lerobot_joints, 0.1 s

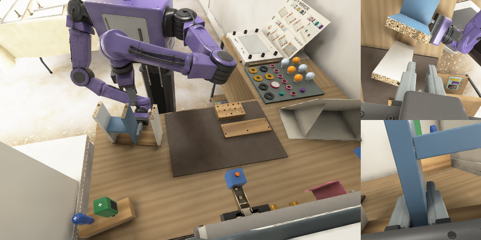R joints 41 7 72 83 -89 105 79, 452 85 67, 98 17 7, 17 -99 0, 20. L joints 85 42 110 120 45 136 140, 395 114 303, -1 0 -100, -92 -39 1, 18. Torso joints 827. Base. Camera 794 414 799, -54 -15 -83, -24 97 -2
{"right_j1.pos": 41.0, "right_j2.pos": 6.8, "right_j3.pos": 72.2, "right_j4.pos": 83.3, "right_j5.pos": -89.0, "right_j6.pos": 105.5, "right_j7.pos": 78.7, "right_grip.pos": 22, "left_j1.pos": 85.3, "left_j2.pos": 42.3, "left_j3.pos": 110.3, "left_j4.pos": 120.3, "left_j5.pos": 45.3, "left_j6.pos": 136.0, "left_j7.pos": 140.3, "left_grip.pos": 19, "t1.pos": 826.9, "forward.pos": 0.0, "left.pos": 0.0, "turn_left.pos": 0.0}

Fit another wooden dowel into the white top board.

{"right_j1.pos": 41.0, "right_j2.pos": 6.9, "right_j3.pos": 72.2, "right_j4.pos": 83.3, "right_j5.pos": -88.7, "right_j6.pos": 105.4, "right_j7.pos": 78.8, "right_grip.pos": 0, "left_j1.pos": 82.1, "left_j2.pos": 58.5, "left_j3.pos": 112.2, "left_j4.pos": 128.5, "left_j5.pos": 48.9, "left_j6.pos": 134.1, "left_j7.pos": 133.7, "left_grip.pos": 19, "t1.pos": 826.8, "forward.pos": 0.1, "left.pos": 0.0, "turn_left.pos": 0.0}
